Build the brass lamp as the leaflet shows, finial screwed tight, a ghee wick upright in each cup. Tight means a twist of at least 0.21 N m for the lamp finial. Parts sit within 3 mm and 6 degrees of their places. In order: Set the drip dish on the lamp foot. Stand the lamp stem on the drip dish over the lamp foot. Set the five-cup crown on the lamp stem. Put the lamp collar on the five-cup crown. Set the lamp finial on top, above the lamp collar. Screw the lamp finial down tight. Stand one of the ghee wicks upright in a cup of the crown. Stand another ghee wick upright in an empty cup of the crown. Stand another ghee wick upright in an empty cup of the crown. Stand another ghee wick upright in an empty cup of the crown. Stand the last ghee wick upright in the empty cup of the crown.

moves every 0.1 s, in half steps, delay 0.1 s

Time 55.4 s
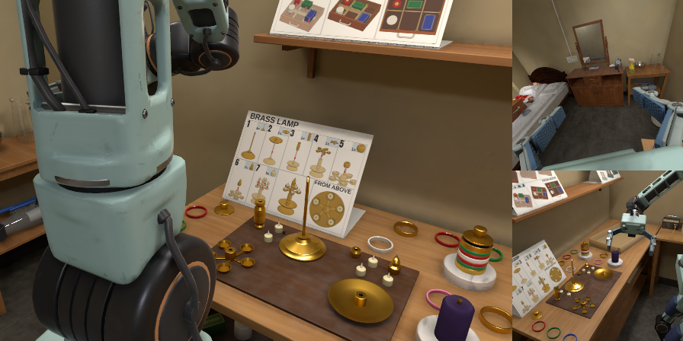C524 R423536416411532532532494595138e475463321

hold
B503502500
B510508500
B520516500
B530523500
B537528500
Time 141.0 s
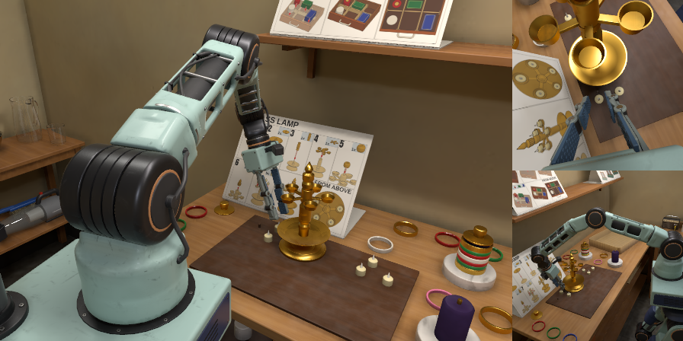C524 R519636492530592474435499424034e489525437

hold
hold
R500500500
hold
hold
R500518500
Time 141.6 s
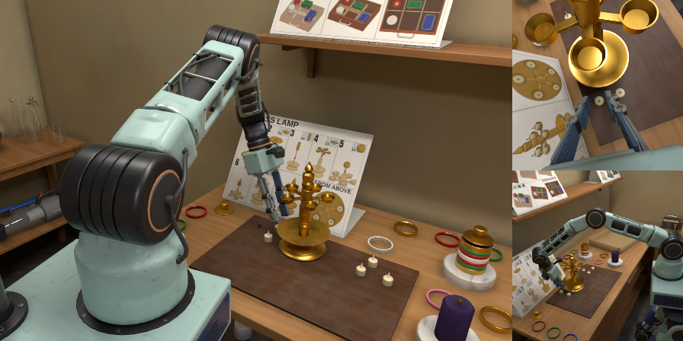C524 R519637492530592474435500424034e489525437

R500534500
R500536500
R500530500
R500518500
hold
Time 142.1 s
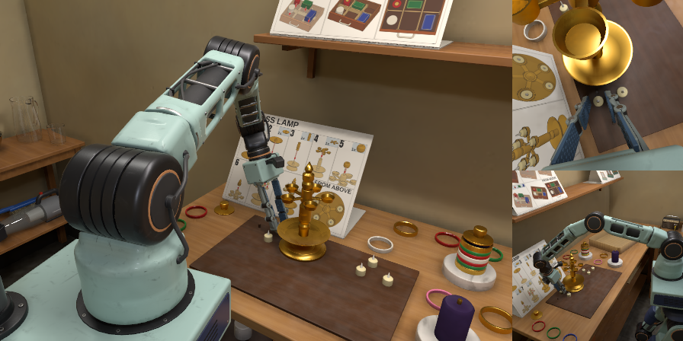C524 R519645492530592474435499424034e489530438

hold
R500498500500500500476
R500500500
hold
hold
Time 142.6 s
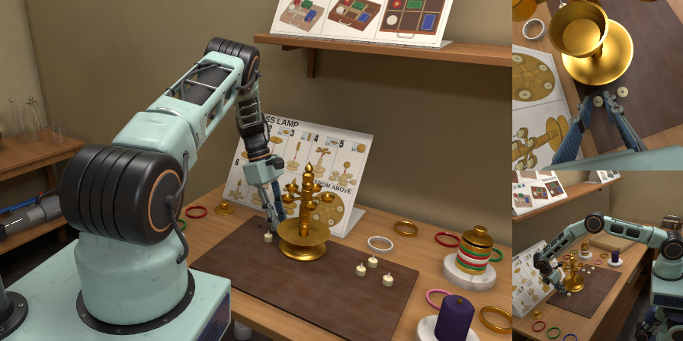C524 R519645492530592474435500424027e489530438

hold
hold
hold
hold
R496486505
R492470510e504488495
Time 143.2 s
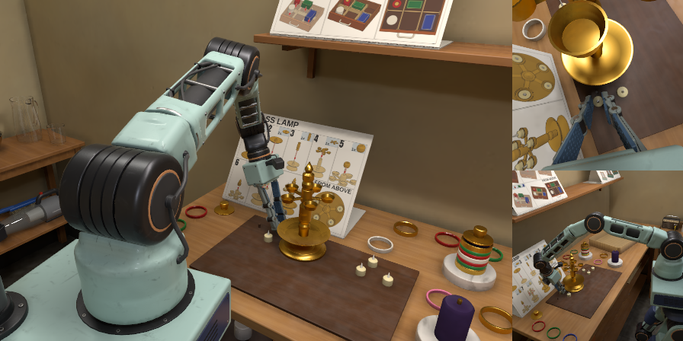C524 R519645492530592474435500424021e489530438

R487448515e499476491
R485434512500498500500
R480418510500496500500
R475408500499494502500
R475408479499488502500
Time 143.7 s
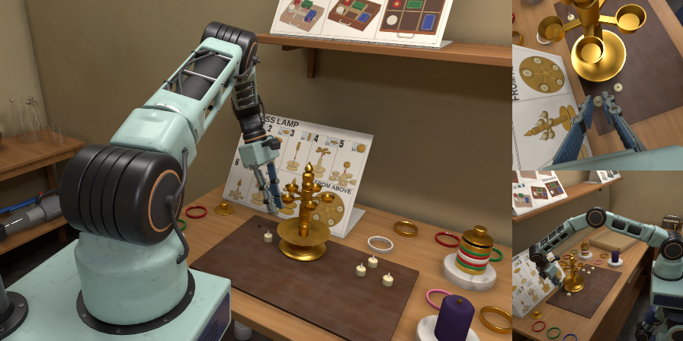C524 R516630495531592475437500423021e487522436

R482414458500482500500
R498416449500478500500
R514420450497476501500
R540424463497476501500
R557436481497478501500
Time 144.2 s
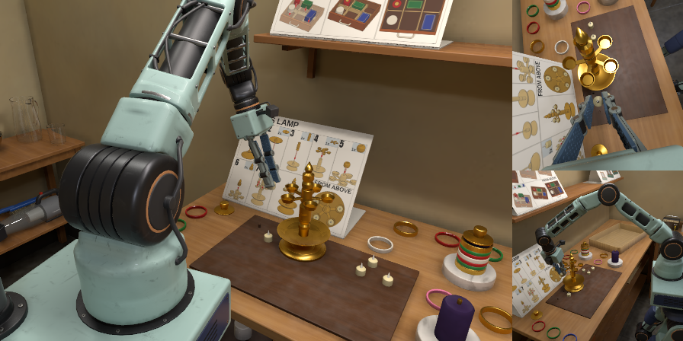C524 R513606485534592482451501413021e486497422

R560472490498482499500
R548512495498486499500
R528528499
R508526501
R500514500501498498500
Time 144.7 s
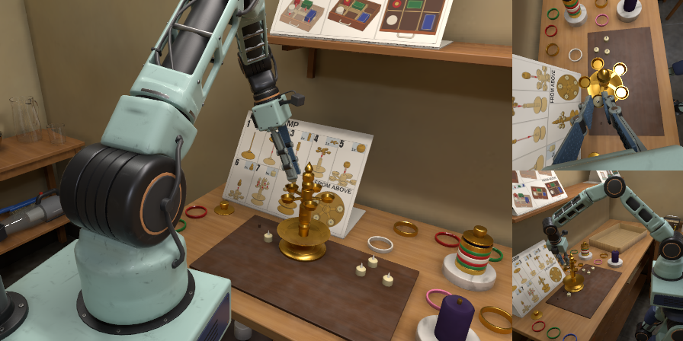C524 R526601482536592486465499406021e490493416

R500504500
R500500500
hold
hold
R497502501
R497506501
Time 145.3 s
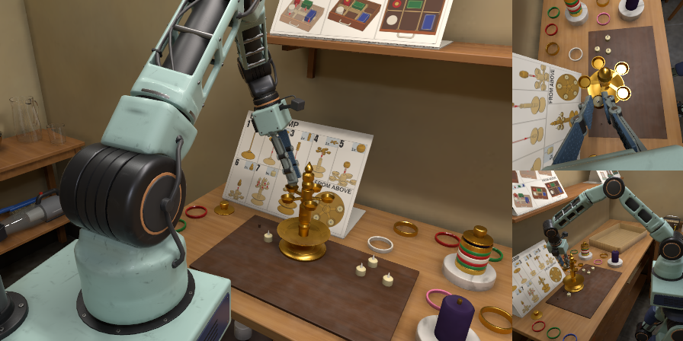C524 R526603482537592486466500406021e490493417

R499510502
R499510502
R500510500
R500508500
R500506500
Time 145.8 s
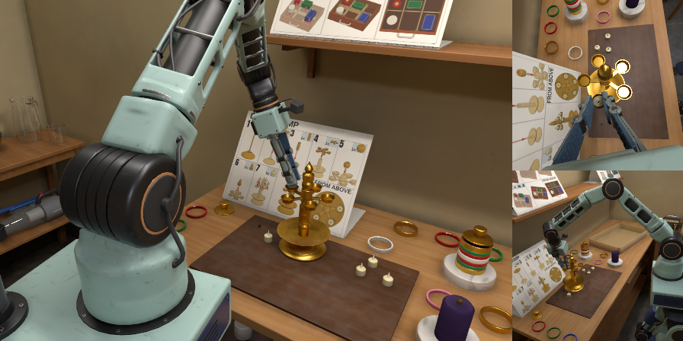C524 R526605482537592486466500406021e490495418

R500504500500500500511
hold
R500502500
hold
hold
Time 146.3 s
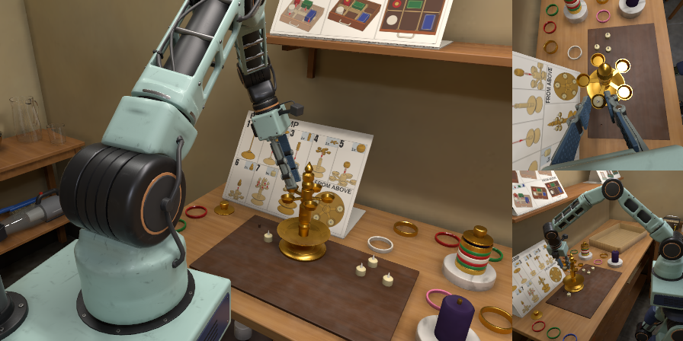C524 R526607482537592486466500406032e490495418

hold
R491488503
R479476508
R460464508
R449464502501500503500
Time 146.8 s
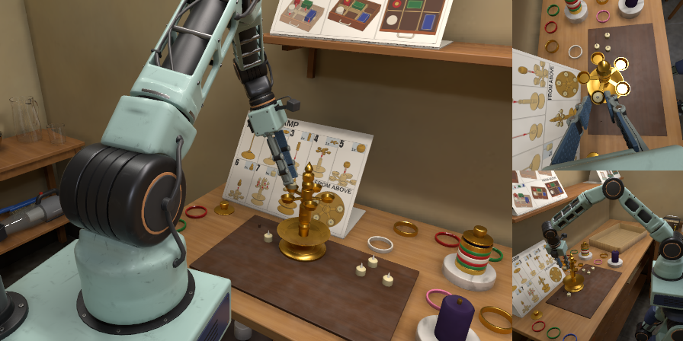C524 R522603483537592486466500406032e489494418

R453498491503500505500
R463542479502502507500
R476580484
R488596492501500504500
R495602496e516546535
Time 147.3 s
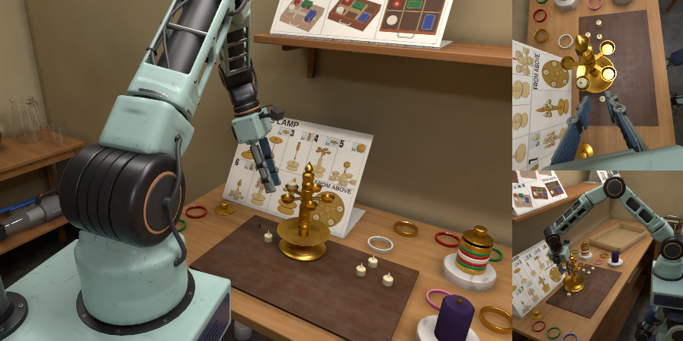C524 R512612481533594487465500406032e486493418

R499596497e514548534
R499586497
R498570499
R500550500
R500530500
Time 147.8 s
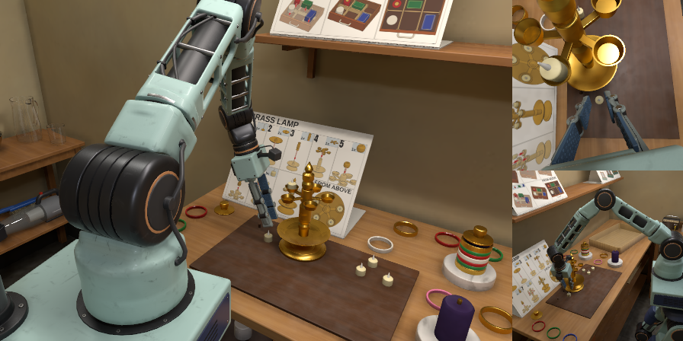C524 R512633480532594487465499406032e489505427

R500514500
R500504500
hold
hold
hold
R500516500
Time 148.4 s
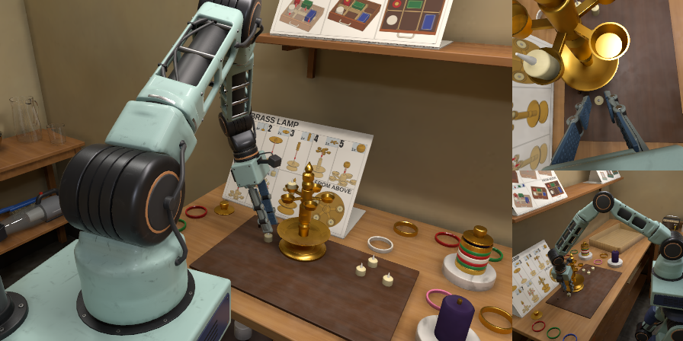C524 R512638480532594488466500406032e489507428

R499532502
R499536502
R500528500
R500516500
hold
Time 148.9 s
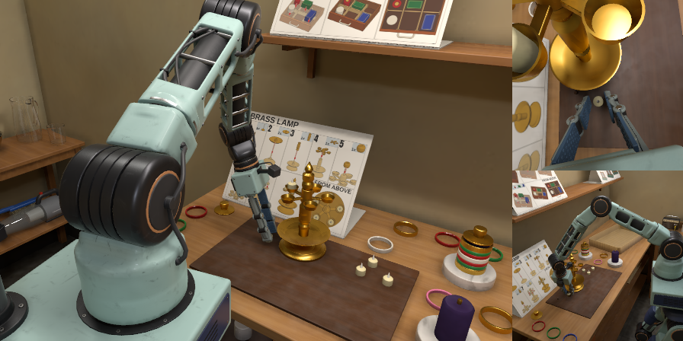C524 R512645480532594487465499406032e489512431

hold
R498500499500500500479
hold
hold
hold
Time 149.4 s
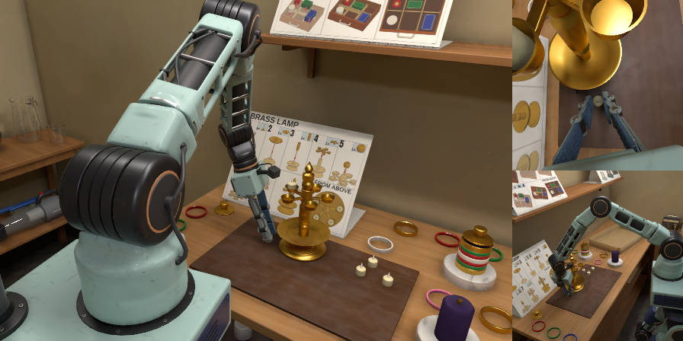C524 R511645480532594488466500406022e489512431

hold
hold
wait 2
R497484501
R492464504
R486438504500498500500
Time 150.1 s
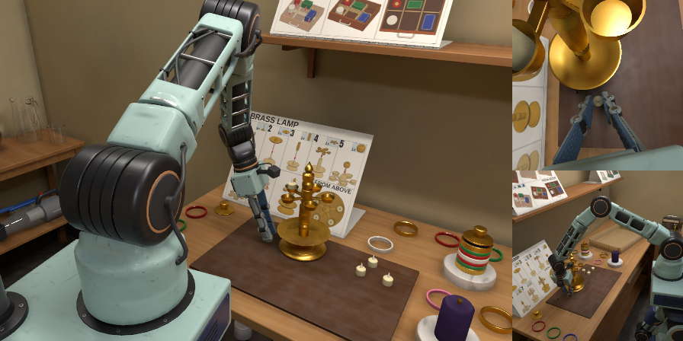C524 R511644480532594488466500406021e489512431

R485420501499494502500
R485404499499486502500
R491396497499478504500
R499406489499472504500
R507422485499468504500
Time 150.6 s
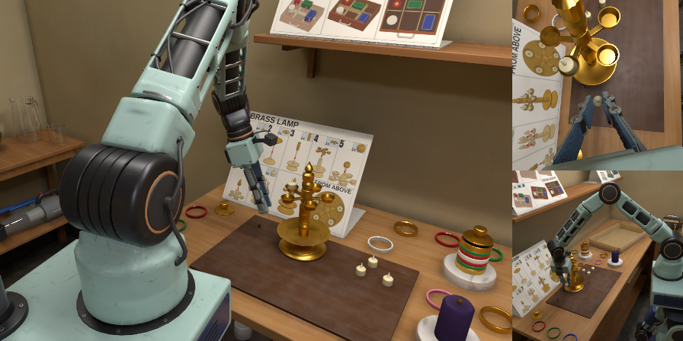C524 R508621481532594492476500403021e487496421

R514436484499464504500
R516452482499464504500
R521462482499464502500
R521470482499466502500
R521474482499464502500
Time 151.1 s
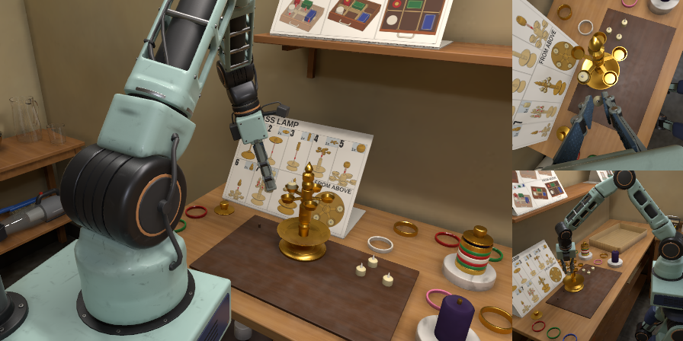C524 R511605476530595502508500400021e489483406

R523476480500464500500
R523480482503464499500
R523482482503464499500
R521488480501466498500
R521494482501466496500
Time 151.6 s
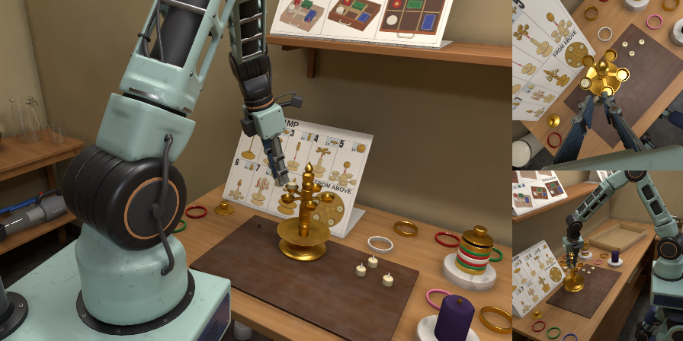C524 R517598471528595513542500409021e491477393

R520506484501468496500
R517518487501474496500
R511526491501484498500
R505528497
R500518500500498500500
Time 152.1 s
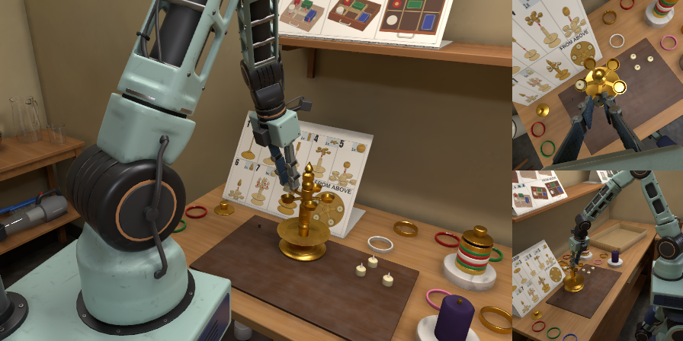C524 R522601467526594521563500423021e493475388

hold
hold
hold
hold
R498502499
R498506499
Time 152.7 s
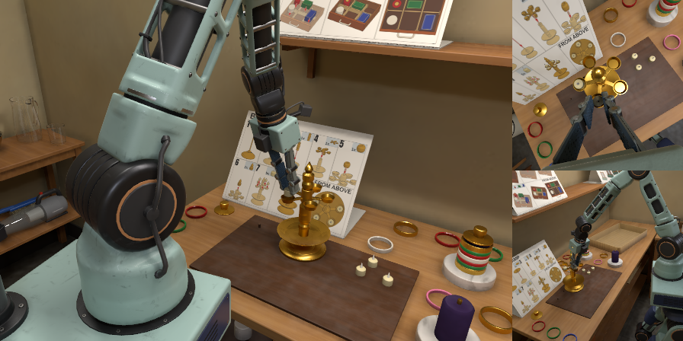C524 R522603467526594521564500423021e494476389

R498508499
R499510502
R499508502
R500506500
R501506498
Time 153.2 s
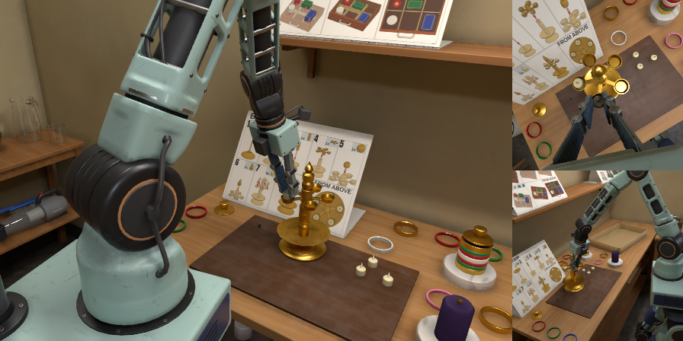C524 R522605467526594521564500423021e494477391

R501504498500500500511
R500502500
hold
hold
hold
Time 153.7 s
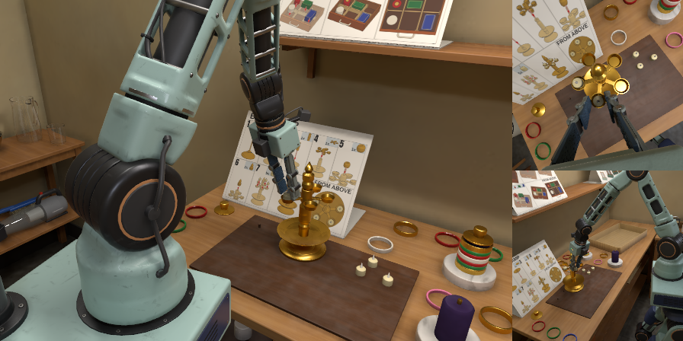C524 R522606467526594521564500423032e494477391

hold
R495488496
R489472488
R485454476
R489448465
R514466446
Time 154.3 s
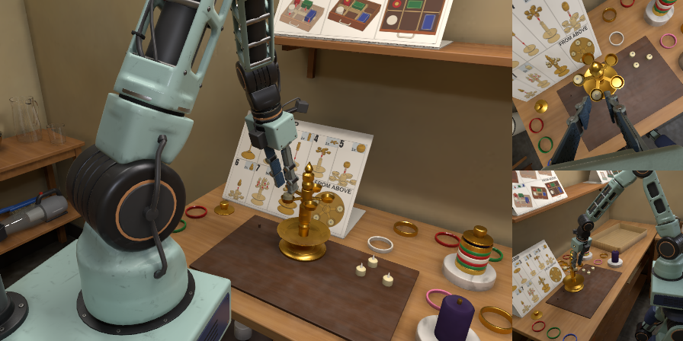C524 R519599463526594522564500423032e491474386

R542492430497500501500
R563520432497500503500
R573536444
R582546456497500503500e559520494
R585546467e570528498
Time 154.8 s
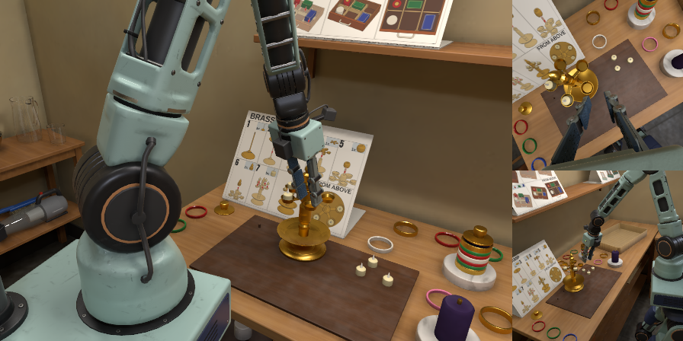C524 R533601447525595520564500423032e492471376

R588544483
R590544496497500501500
R587550506
R581560510
R564572511500502500500
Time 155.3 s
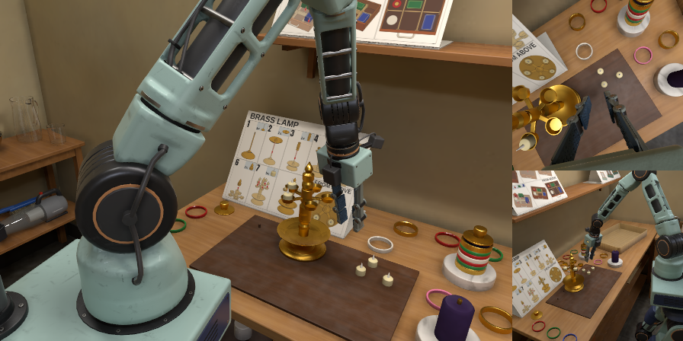C524 R557615444523596519564500424032e512482377

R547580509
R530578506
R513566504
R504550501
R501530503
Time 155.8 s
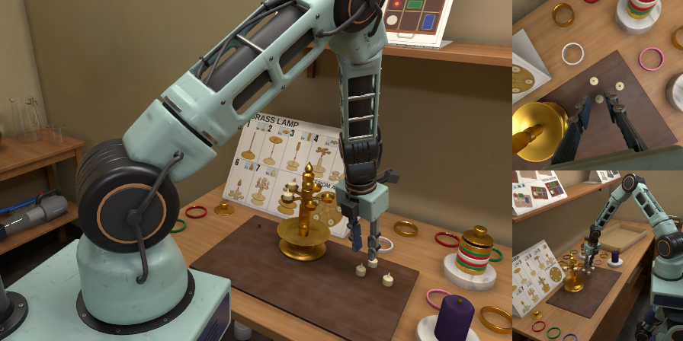C524 R567635446522596518564500423032e525496386

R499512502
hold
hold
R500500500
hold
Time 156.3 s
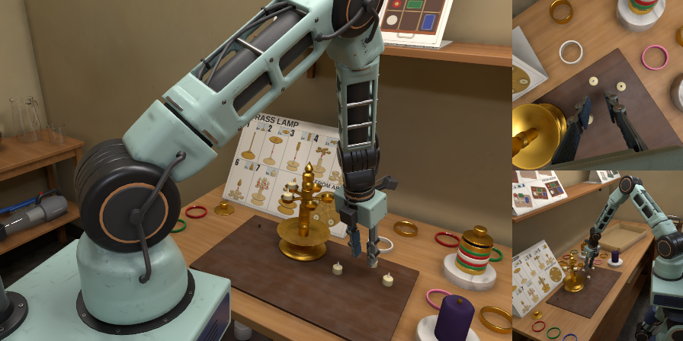C524 R567637446523596518564500423032e525498389

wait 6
R487490500
R472482501
R453486503
R440498503
R452510505
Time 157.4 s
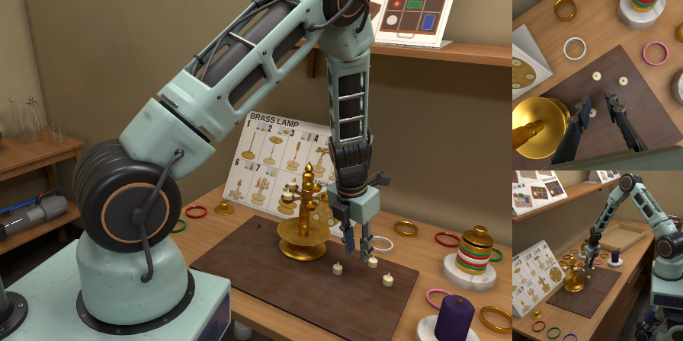C524 R561635446523596519564500423032e521494391

R472518503
R487514500
hold
hold
hold
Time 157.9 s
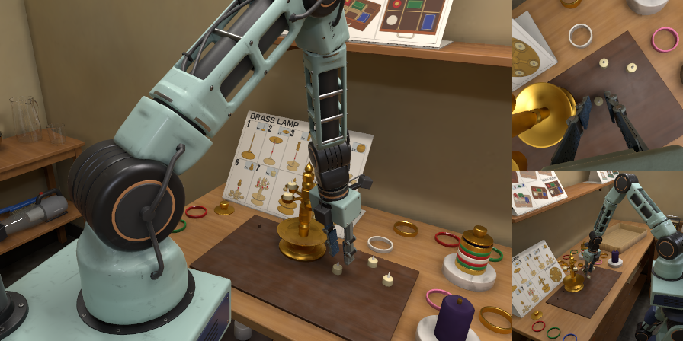C524 R553637447523596518564500423032e515493398

hold
R498516499
R496532499
R496536499
R498528499
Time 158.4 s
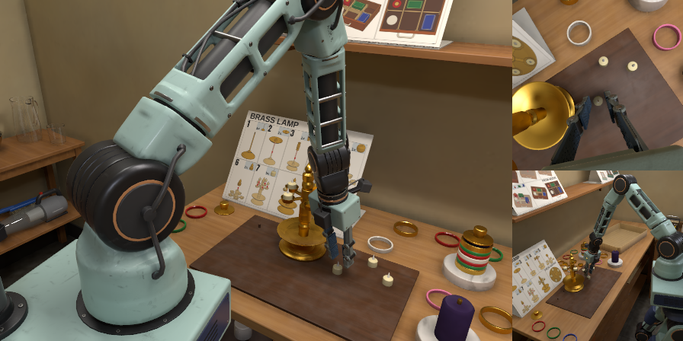C524 R553641447523596518564500423032e515495401

R500516500
hold
hold
R500498500500500500479
hold
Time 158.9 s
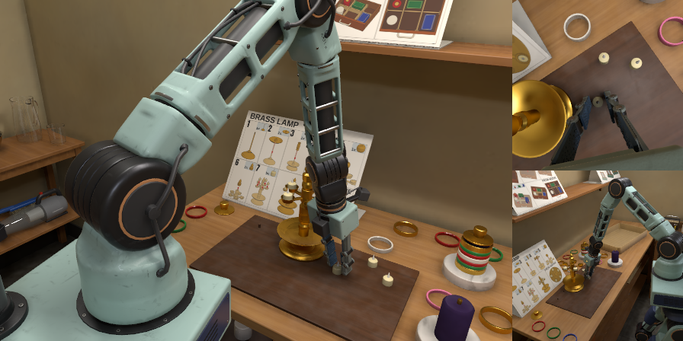C524 R553645447523596518564500423032e513498405

R500500500
hold
hold
hold
hold
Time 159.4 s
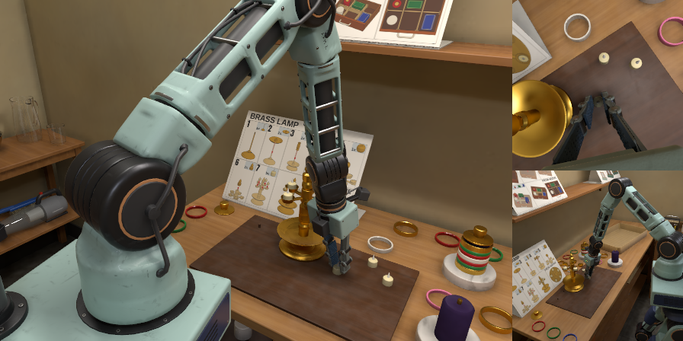C524 R553645447523596518564500423021e514498405

hold
R500486500
R500468500
R498446499500498500500
R498432499
R497418501
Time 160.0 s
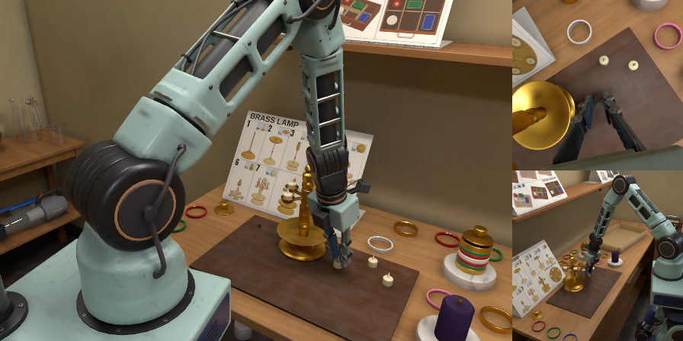C524 R553638447523596518564499423021e514493399

R494408504499496502500
R489402507499494502500
R484404510499492502500
R475410517499486502500
R466416527499480502500
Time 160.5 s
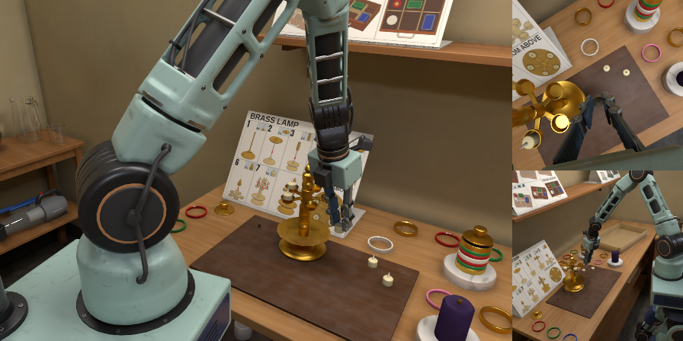C524 R550613448522596519567499426021e511482380

R455444534499474502500
R448472537500470500500
R453494535502472501500
R461502529502478501500
R475512519502486501500
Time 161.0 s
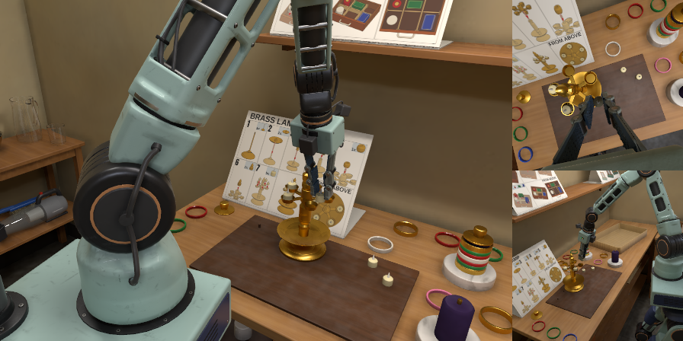C524 R539600456517596523583499444021e507477375

R489518509500492500500
R495514503
hold
hold
hold
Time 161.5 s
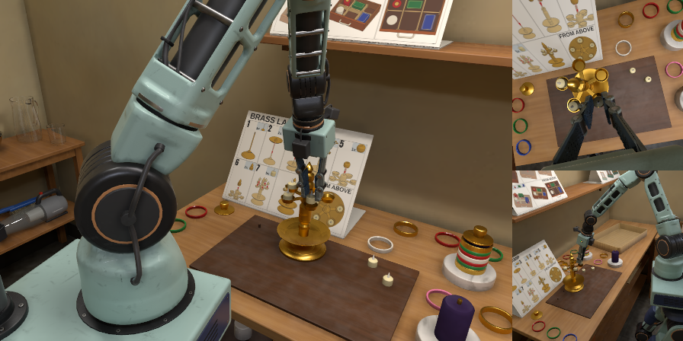C524 R535603459515596525586499450021e509479377

hold
R500502500
R499506502
R499510502
R500510500
R500508500
R500506500
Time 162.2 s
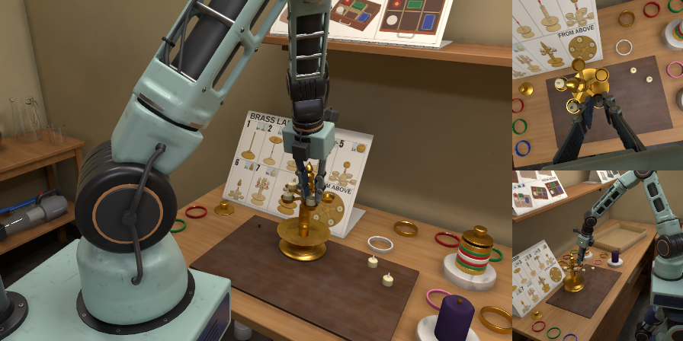C524 R535605459515596525586500450021e509479378

R500506500
R501504498500500500511
R500502500
R500502500
hold
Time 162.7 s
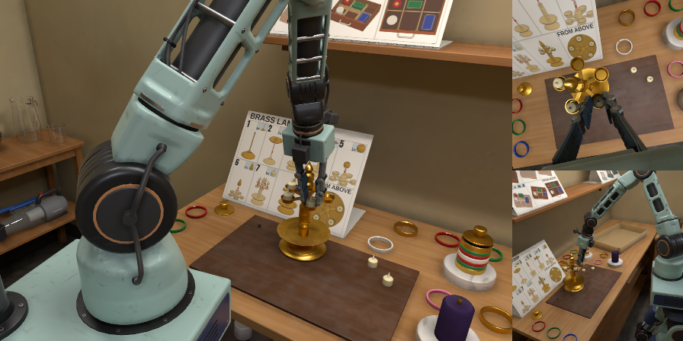C524 R535606459515596525586499450030e510480378

hold
hold
R496486492
R493468483
R492452466500502500500
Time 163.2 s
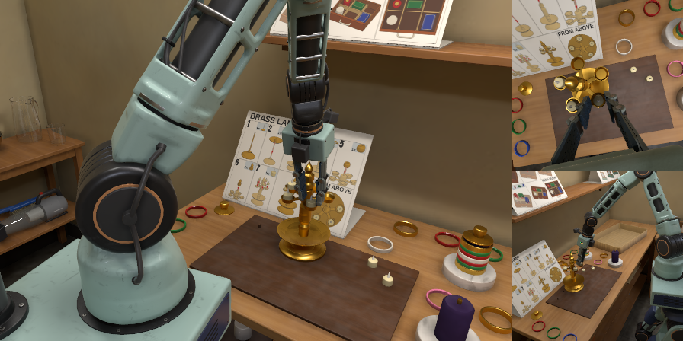C524 R534604458515596525586500450032e509479377

R499450451499506502500
R525478437499514502500
R552512427499522502500
R568542436497524501500
R572556448497524501500
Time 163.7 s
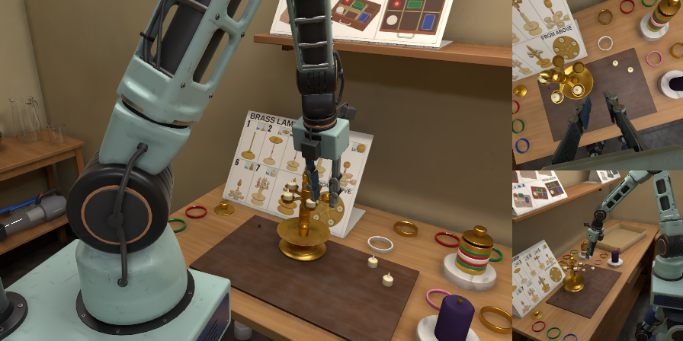C524 R541599442517596523579500439032e503473366

R578564461500526500500
R585564471500526500500
R588562489499526497500
R590560502499526497500
R585562511501524498500
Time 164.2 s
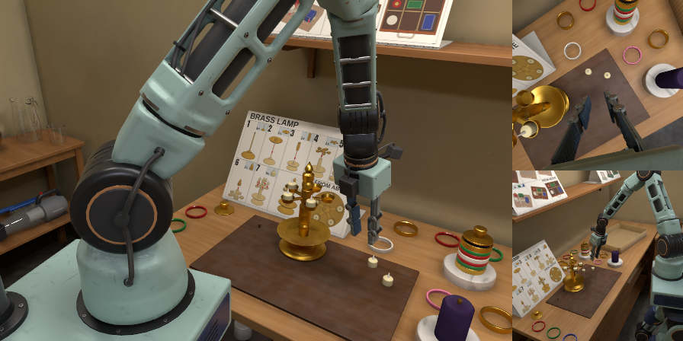C524 R563616435521596517563500422032e516482371

R578566513501522496500
R563570513501516496500
R541564509501510496500
R522548505501506498500
R509534503
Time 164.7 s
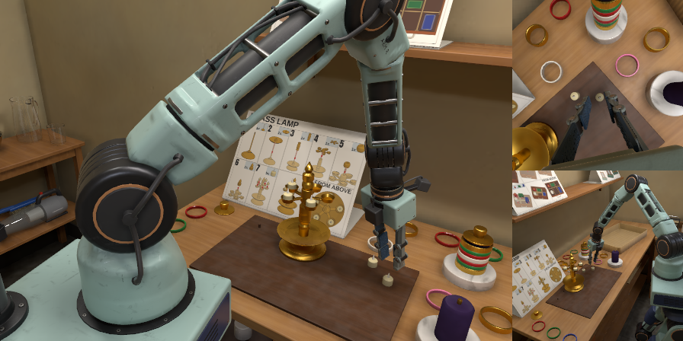C524 R580634437524596514550500414032e529498381

R502516501
R499504502501500498500
hold
hold
hold
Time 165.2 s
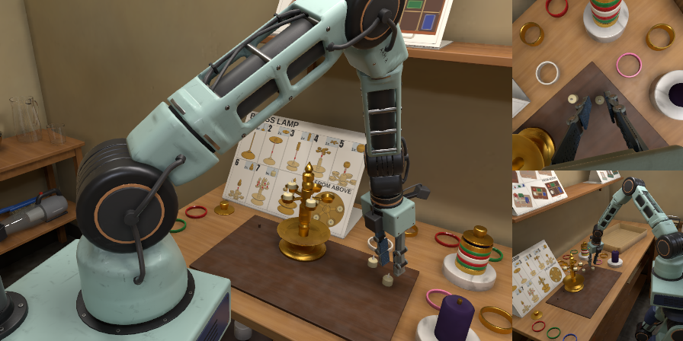C524 R580637438525596514550500413032e530501384

R500516500
R498532499
R498536499
R500528500
R500516500
